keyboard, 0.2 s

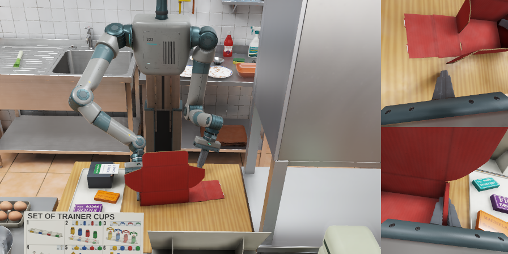R -190 1231 1363, 12 62 -78, -99 -1 -16, 9. L 81 1237 1588, -28 90 -32, -93 -34 -15, 0. Base. Camera 1264, 2 53 85, 100 -3 0

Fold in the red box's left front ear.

R> a5 f2 s5 x9 L> a33 f2 s19 q1
